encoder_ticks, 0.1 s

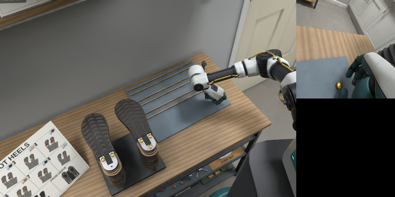R joints -19 61 92 72 -106 -160, 161 -535 807, 0 0 -100, -95 32 0, 12, tips 17 28 106, 17 67 108, 6 43 74, -10 41 66, -21 39 60. Torso joints 401. Base. Camera 441 268 1956, 4 -59 -81, -100 3 -7
1827,2739,3090,2869,847,222,12,17,28,106,17,67,108,6,43,74,-10,41,66,-21,39,60,401,0,0,2048

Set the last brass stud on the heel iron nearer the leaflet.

1861,2692,3050,2810,827,184,12,17,27,107,17,67,108,6,44,73,-10,41,66,-21,39,60,401,0,0,2048
